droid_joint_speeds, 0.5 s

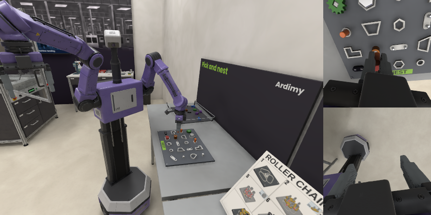R joints 157 -14 -72 77 78 -136 -11, 350 -472 1369, 0 0 -100, 0 -100 0, 94. L joints 152 -13 -2 116 30 -44 36, 450 221 973, -1 1 -100, 58 -81 -1, 13. Torso joints 778. Base. Camera 996 -501 1515, -65 65 -39, 70 71 1

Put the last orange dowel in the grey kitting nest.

[0.00, 0.00, 0.00, 0.00, 0.00, -0.01, 0.01, 0.00, -0.38, 0.00, 0.44, -0.59, -0.52, -0.14, 0.58, 1.00, -0.001, 0.000, 0.000, 0.000]
